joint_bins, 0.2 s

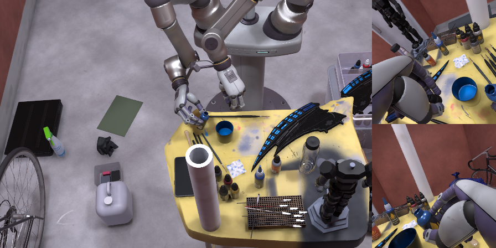R joints -1 44 131 -19 -66 42, 583 -109 93, 42 78 -47, 90 -34 26, 23, tips 16 30 137, 24 70 139, 5 70 138, -11 28 71. L joints -41 47 99 -61 64 124, 539 -3 142, 1 0 -100, -71 -70 -1, 15, tips 17 -35 136, 24 -65 137, 6 -68 138, -11 -28 70. Camera 1478 159 1423, -53 -20 -82, -19 98 -11

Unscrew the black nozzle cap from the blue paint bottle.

112 127 119 160 135 96 21 128 128 127 128 127 127 128 127 127 128 128 128 143 106 164 101 105 125 1 128 128 128 128 128 128 128 128 128 128 128 128
